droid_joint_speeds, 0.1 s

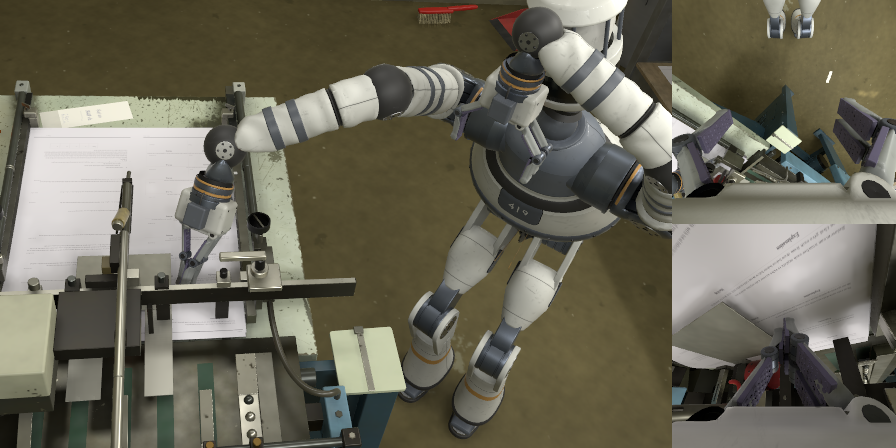R joints 149 -2 -41 66 70 -52 -68, 646 -348 838, 53 12 -84, -23 97 0, 0. L joints 165 3 101 76 -43 -110 86, 278 -35 1069, 0 0 -100, 0 100 0, 120. Torso joints 344. Camera 1240 228 1863, -61 -33 -72, -58 80 13

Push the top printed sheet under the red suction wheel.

[-0.02, 0.01, -0.02, -0.08, -0.03, -0.03, 0.07, 1.00, 0.00, 0.00, 0.00, 0.00, 0.00, 0.00, 0.00, 0.00, 0.000]
